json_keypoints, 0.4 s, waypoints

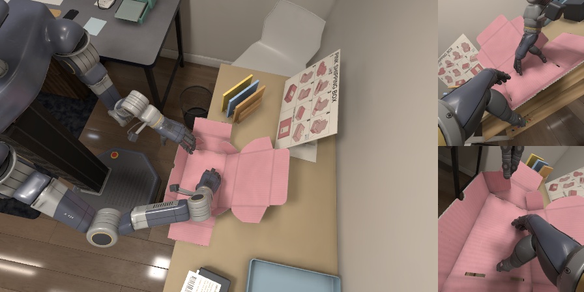R 565 -41 796, -11 6 -99, 21 98 4, 96, tips 16 -9 123, 21 106 124, 4 107 125, -13 107 122, -28 104 102. L 438 60 892, 12 -7 -99, -99 10 -13, 96, tips 15 12 123, 21 -106 124, 4 -107 125, -13 -107 122, -28 -104 102. Base. Camera 612 -302 1753, -2 42 -91, 98 19 7
{"right": {"points": [578.3, -48.1, 915.3, 553.3, -97.4, 794.0, 577.2, 16.0, 798.4], "thumb": [15.6, -9.5, 123.1], "index": [20.9, 105.8, 123.8], "middle": [4.1, 106.5, 125.3], "ring": [-12.5, 106.7, 121.6], "little": [-28.1, 104.4, 102.2]}, "left": {"points": [423.6, 67.7, 1011.2, 380.7, 65.3, 885.0, 495.2, 53.8, 899.6], "thumb": [15.1, 11.8, 122.8], "index": [21.5, -105.9, 124.2], "middle": [4.1, -106.7, 125.1], "ring": [-12.9, -106.8, 121.6], "little": [-28.1, -104.4, 102.2]}, "base": [0.0, 0.0, 0.000]}

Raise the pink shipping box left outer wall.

{"right": {"points": [578.3, -48.2, 898.3, 551.6, -95.5, 778.9, 572.6, 8.3, 780.1], "thumb": [11.4, -7.8, 123.1], "index": [20.9, 106.3, 124.1], "middle": [3.9, 101.7, 127.5], "ring": [-12.6, 106.7, 121.6]}, "left": {"points": [437.4, 3.1, 995.1, 387.5, 3.0, 871.5, 503.2, 3.4, 879.2], "thumb": [15.0, 11.9, 122.8], "index": [21.5, -105.9, 124.4], "middle": [4.0, -106.8, 125.2], "ring": [-12.8, -106.7, 121.6]}, "base": [-0.1, 0.0, 0.000]}
